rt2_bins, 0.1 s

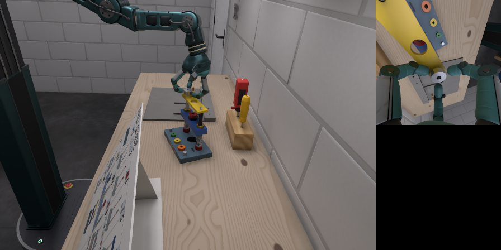R 628 -155 185, -23 19 -95, -75 59 30, 40, tips 0 -29 136, 24 14 137, -25 14 136. Base. Camera 580 -1007 547, 6 86 -51, 100 -4 4

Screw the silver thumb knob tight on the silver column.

0 129 128 128 128 128 130 186 128 128 128 128 128 128 128 128 128 128 128 128
